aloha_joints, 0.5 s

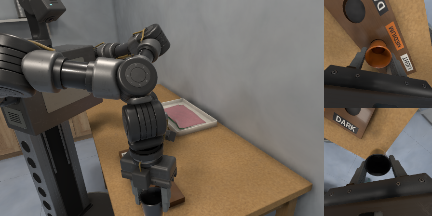R joints 111 13 -127 63 -71 33 41, 652 -230 129, 0 0 -100, 99 13 0, 57. L joints 107 -7 -114 85 -66 19 100, 508 -25 65, 0 1 -100, -99 -13 0, 57. Torso joints 644. Base. Camera 879 -542 526, -47 79 -40, 87 48 -6
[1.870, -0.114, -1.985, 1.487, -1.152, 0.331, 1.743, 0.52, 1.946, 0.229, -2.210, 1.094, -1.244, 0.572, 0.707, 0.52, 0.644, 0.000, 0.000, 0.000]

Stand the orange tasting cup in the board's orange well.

[1.848, -0.118, -1.999, 1.480, -1.139, 0.313, 1.741, 0.43, 1.946, 0.229, -2.210, 1.095, -1.244, 0.572, 0.708, 0.43, 0.644, 0.000, 0.000, 0.000]
